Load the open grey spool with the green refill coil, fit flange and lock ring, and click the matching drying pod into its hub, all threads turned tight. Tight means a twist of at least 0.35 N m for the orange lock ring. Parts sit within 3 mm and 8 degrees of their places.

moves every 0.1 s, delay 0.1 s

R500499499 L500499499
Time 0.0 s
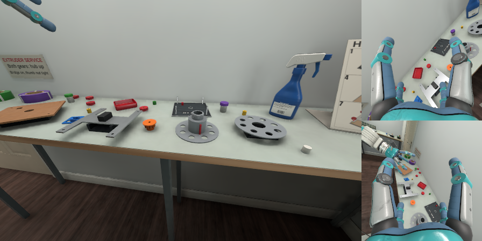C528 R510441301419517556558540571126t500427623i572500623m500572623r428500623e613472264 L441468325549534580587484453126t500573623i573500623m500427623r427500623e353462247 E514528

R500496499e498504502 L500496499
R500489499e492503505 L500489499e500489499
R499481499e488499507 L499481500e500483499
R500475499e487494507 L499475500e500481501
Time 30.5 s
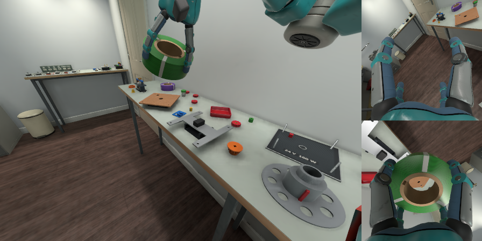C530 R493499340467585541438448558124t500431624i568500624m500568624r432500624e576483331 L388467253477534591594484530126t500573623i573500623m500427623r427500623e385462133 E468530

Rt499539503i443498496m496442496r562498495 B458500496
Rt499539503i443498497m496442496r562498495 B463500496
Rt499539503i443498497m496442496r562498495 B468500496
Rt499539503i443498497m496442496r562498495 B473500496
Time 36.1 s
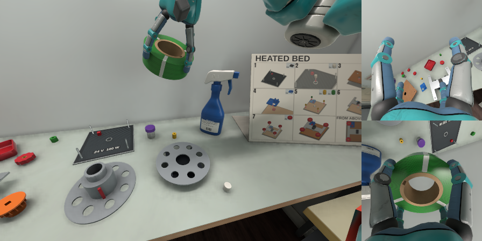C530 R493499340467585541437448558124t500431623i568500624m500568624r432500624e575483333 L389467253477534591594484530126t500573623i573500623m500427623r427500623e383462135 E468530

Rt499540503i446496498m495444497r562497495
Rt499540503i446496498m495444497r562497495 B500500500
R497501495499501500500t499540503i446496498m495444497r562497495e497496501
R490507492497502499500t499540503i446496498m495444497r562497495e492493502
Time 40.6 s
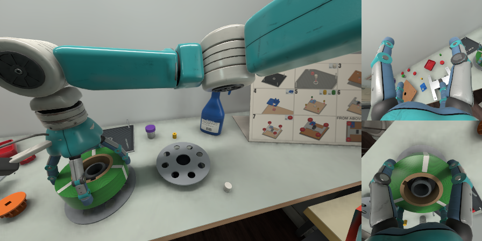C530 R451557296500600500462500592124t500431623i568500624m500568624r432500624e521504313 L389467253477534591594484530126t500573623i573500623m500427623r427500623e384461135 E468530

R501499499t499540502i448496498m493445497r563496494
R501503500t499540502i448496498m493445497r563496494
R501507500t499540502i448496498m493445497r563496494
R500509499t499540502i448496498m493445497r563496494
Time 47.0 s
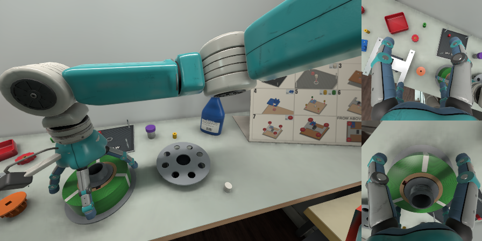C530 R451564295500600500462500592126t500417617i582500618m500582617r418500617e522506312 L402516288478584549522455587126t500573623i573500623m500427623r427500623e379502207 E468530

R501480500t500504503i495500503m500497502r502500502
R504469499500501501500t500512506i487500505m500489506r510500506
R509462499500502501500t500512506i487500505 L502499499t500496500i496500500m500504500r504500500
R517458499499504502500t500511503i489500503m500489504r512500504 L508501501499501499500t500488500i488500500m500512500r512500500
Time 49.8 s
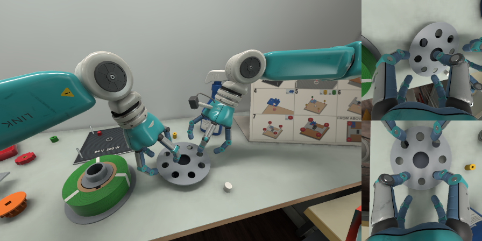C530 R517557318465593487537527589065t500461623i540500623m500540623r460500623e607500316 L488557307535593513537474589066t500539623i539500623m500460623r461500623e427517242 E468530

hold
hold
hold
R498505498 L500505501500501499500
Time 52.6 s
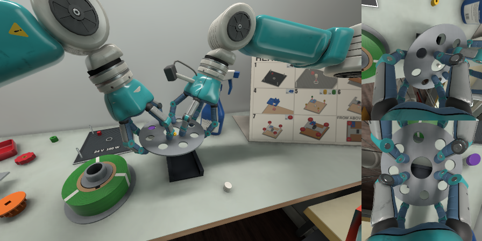C530 R503540314465593486532526591066t500461623i540500623m500540623r460500624e595499323 L482539306535592515533473590066t500539623i540500623m500460623r460500623e422511245 E468530

R458501488500494500500 L461502483499494500500e473512476
R459505488500494500500 L461505484499494500500
R460508488500494500500r502500499 L462508484500494500500r501500500
R459512488500494500500 L462512484500494500500
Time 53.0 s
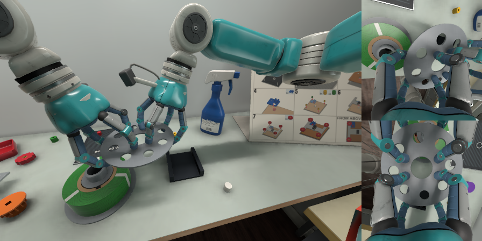C530 R484542309467593482524527593066t500461623i540500623m500540623r460500624e575504327 L464541299534592518524473593066t500539623i540500623m500460623r460500623e409516235 E468530

R460514488500495500500 L463515485500494500500m500501499
R463515489501495501500 L465515485500494500500
R466514489501495501500 L469514486500495500500e486509473
R473511491500496500500i499500500 L475512489500496500500m500501500
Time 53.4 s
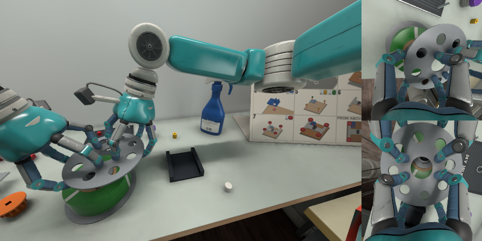C530 R467549304468593480516526595066t500461623i540500623m500540623r461500623e557508325 L448548293533592521516473595065t500539623i540500623m500461623r460500623e399520222 E468530

R481507494500497500500r501500500 L483508493r501500500
R491503497 L492503496500499501500
hold
Rr501500500
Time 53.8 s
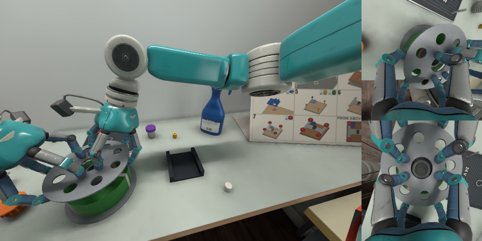C530 R460552302469593478512526596066t500461623i540500623m500540623r461500623e548510322 L441551290532592522513473595066t500539623i540500623m500460623r460500623e396522215 E468530

Rm500499500
hold
L501500500
R501501500 L501502500i499500499
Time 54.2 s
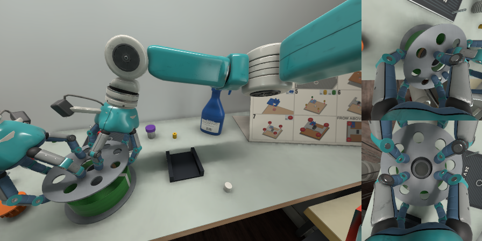C530 R460552302469593479512526596066t500461623i540500623m500540623r461500623e548510322 L441551290532592522513473595066t500539623i540500623m500460623r460500623e396522215 E468530

R501504500r501500500 L501504499
R501506499e500500500 L501506499
R500506499r501500500 L501506500i499500500
R500504500r501500500 L501503500
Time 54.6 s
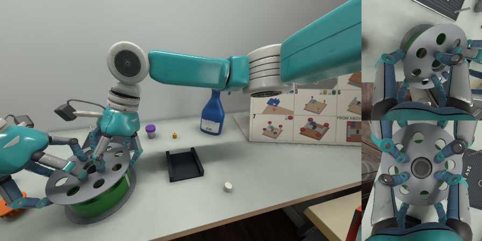C530 R460554302469593479512526596066t500461623i540500623m500540623r461500623e548510322 L441554290532592522513473595066t500539623i540500623m500460623r460500623e396523214 E468530

R501502499r501500500 L501502500
R501501499 Lm500502501r501500501
R500500500 L500500500
Rr500500499
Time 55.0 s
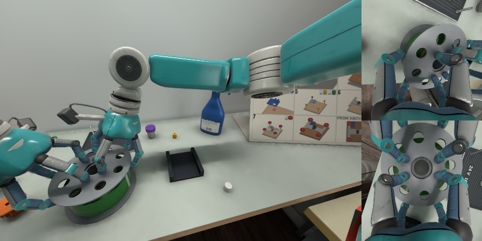C530 R460556302469593479512526596066t500461623i540500623m500540623r460500623e548511322 L442555291532592522513473595066t500539623i540500623m500460623r461500623e397523214 E468530

R500499499 L500499499
R500499498 Li499500501
R501499498r501500500 L501500498m500502499
R501499499 L501500499
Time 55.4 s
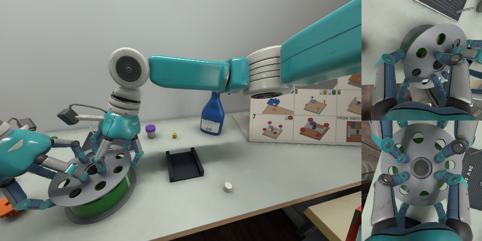C530 R460556302469593479512526596066t500461623i539500623m500540623r460500622e548511322 L441555290532592522513473595066t500539623i540500623m500460624r461500624e397523214 E468530

R501500500 L501500500r500500499
hold
R500499499 L501500499i499500499
R500500499i500500501r501500501 L501500499
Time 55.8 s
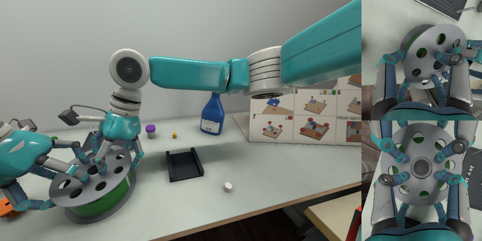C530 R460556302469593479512526596066t500461623i539500623m500540623r460500623e548511322 L441556291532592522513473595065t500539623i540500624m500461623r460500623e397523214 E468530

R500501499 L500501499
Lm500501499
Ri501500500
Rr502500500
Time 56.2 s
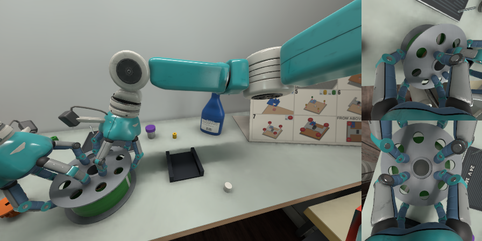C530 R460557302469593479512526596066t500461623i539500624m500540623r460500624e548511322 L441557290532592522513473595065t500539623i540500623m500461623r460500623e397524214 E468530

hold
hold
Lm500501500
Rr501500499
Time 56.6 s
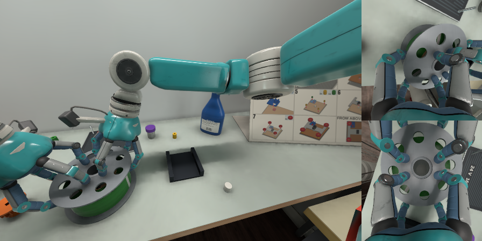C530 R460557302469593478512526596066t500461623i540500623m500540623r460500624e548511322 L441557290532592522513473595065t500539623i539500623m500461622r460500623e397524214 E468530

Lm500500501r500500501
Rr501500499 Li499500500
hold
hold
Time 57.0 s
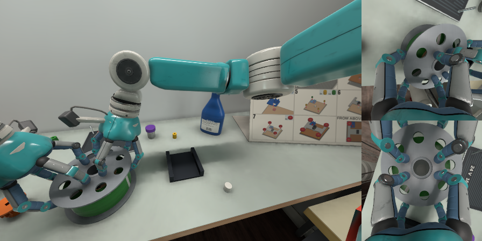C530 R460557302469593478512526596066t500461623i540500623m500540623r460500623e548511322 L441557290532592522513473595066t500539623i539500623m500460623r460500623e397524214 E468530

hold
R500501499i499500500 L501501499
R500504499 L501503499
R501505499 L501505499m500502500
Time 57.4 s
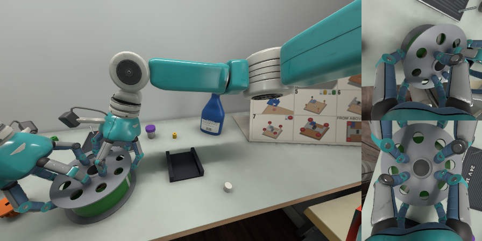C530 R460558302469593479512526596066t500461623i540500623m500540623r460500623e548511321 L441557290532592522513473595066t500539623i540500623m500460624r460500624e397524214 E468530

R501505499 L501506500r501500500
R501505499 L501505500m500502499
R501504499 L500504499
R503502501 L497501497r501500499
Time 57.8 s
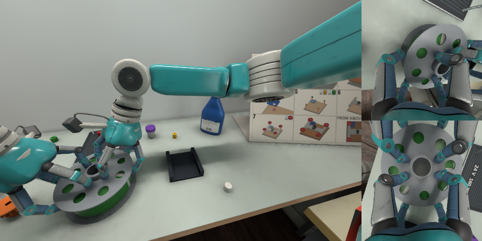C530 R460560302469593479512526596066t500461623i540500623m500540623r460500623e548513321 L441560290532592522513473595066t500539623i540500623m500460624r460500624e397525213 E468530

R506499503 L494500495
R509498505r501500500 L492499494i501500500m500499500
R509498505r500500501 L492498495i501500500
Rr499500500 L495498496
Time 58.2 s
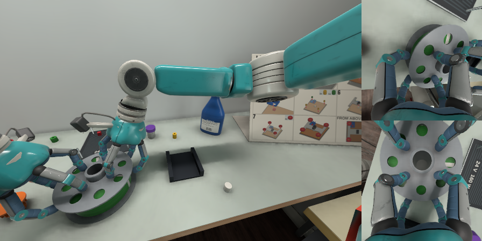C530 R463561304469593479512526596065t500461623i540500623m500539623r461500623e551513321 L439560289531592522513473595065t500539623i539500623m500461623r460500623e396524211 E468530

R502499500
Lr500500501
hold
R501497499 L500498500
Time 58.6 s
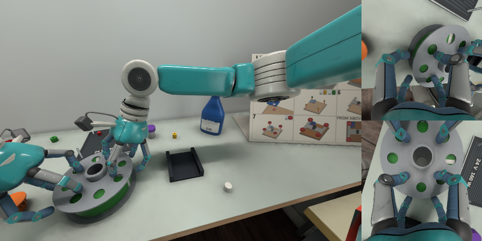C530 R464561304469593479512526596065t500461623i540500623m500539623r460500623e552513322 L438560288531592522513473595065t500539623i540500623m500461623r461500623e395524210 E468530

R500491499 L500491500
R500483500 L500483499
R502473502501500500500 L499473500501501502500
R504465505502501500500 L498467500503502505500
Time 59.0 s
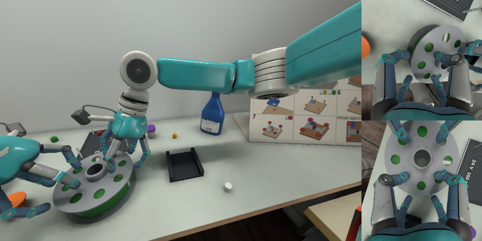C530 R464556304469593479512526596065t500461623i540500623m500539623r460500623e552511322 L438555288531592522513473595065t500539623i540500623m500461623r461500624e395523211 E468530

R508462511505501500500 L495471500506505510500e493489506
R512462518509502501500 L493480500509507514500
R516465524512503501500 L492488500510508516500
R519467528513503501500 L491491500510508516500
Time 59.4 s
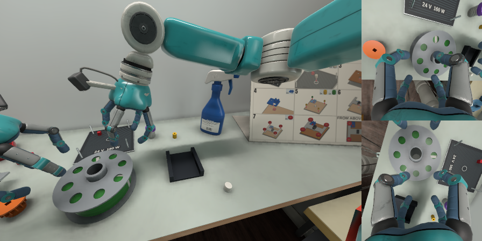C530 R467542309468594487514518597065t500461623i540500623m500539623r460500623e554503327 L435545289520594529523467592065t500539623i540500623m500461623r461500624e391518213 E468530

R520468530514503501500e519474511 L491493501510508516500
R520467531515504501500 L491493501510508516500
R520467531515504501500 L493493500510508515500
R520468530515504501500 L493493499509507513500
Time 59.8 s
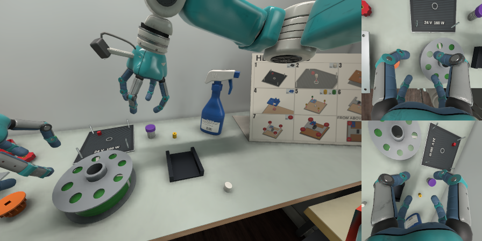C531 R476526325466593512520495598065t500461623i540500623m500539623r460500623e563492332 L430542290499590543545462581065t500539623i540500623m500461623r461500624e388514212 E468530

R520469529514503501500 L495495499506505510500
R519469529513503501500 L497496500504503507500
R517473526512503501500 L499498500
R514478520510503501500
